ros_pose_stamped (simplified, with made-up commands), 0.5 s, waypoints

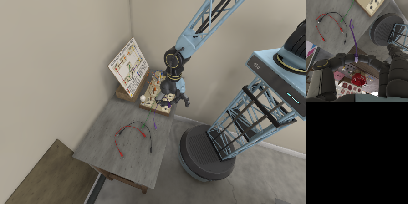R 589 -63 1150, -1 8 -100, -100 -3 0, 6, tips 0 -18 157, 30 95 176, 0 12 160, -30 95 176. Base. Camera 820 333 1732, -20 -58 -79, -96 26 6
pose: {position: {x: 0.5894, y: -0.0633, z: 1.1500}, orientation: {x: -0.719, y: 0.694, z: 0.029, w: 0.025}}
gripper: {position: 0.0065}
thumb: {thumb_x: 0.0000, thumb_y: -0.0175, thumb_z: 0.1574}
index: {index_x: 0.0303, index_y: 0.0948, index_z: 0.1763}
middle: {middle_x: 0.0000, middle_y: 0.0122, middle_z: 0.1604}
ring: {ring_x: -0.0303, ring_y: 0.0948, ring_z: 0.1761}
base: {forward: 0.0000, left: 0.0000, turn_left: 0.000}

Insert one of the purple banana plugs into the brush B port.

pose: {position: {x: 0.5076, y: -0.1963, z: 1.0472}, orientation: {x: -0.710, y: 0.675, z: -0.151, w: -0.136}}
gripper: {position: 0.0000}
thumb: {thumb_x: 0.0000, thumb_y: -0.0094, thumb_z: 0.1524}
index: {index_x: 0.0303, index_y: 0.0938, index_z: 0.1763}
middle: {middle_x: 0.0000, middle_y: 0.0000, middle_z: 0.1544}
ring: {ring_x: -0.0303, ring_y: 0.0946, ring_z: 0.1762}
